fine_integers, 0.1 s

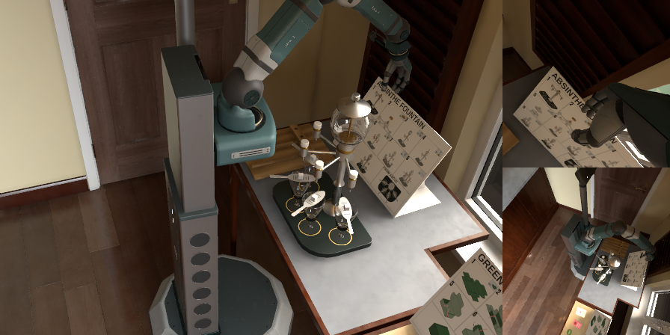R 612 138 323, -30 -8 -95, 92 22 -31, 37, tips 15 21 124, 21 73 125, 4 73 126. Base. Camera -314 -1271 1415, 23 70 -67, 96 -28 4
61164,13754,32251,-18125,-22962,3748,3727,1468,2081,12410,2062,7313,12486,372,7302,12564,0,0,0

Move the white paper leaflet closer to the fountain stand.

56083,18115,31904,-17350,-24190,3133,3697,1466,2053,12354,2047,7395,12457,369,7297,12568,-8,1,-3
